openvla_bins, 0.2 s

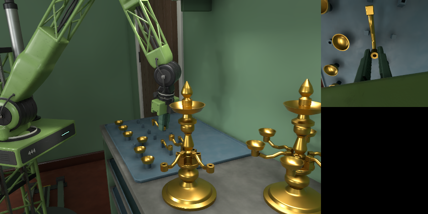R 12 95 1035, -7 92 40, 72 -23 65, 17. Base. Camera 1170, -5 -97 -25

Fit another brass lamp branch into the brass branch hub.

136 124 112 129 188 142 17 128 128 128
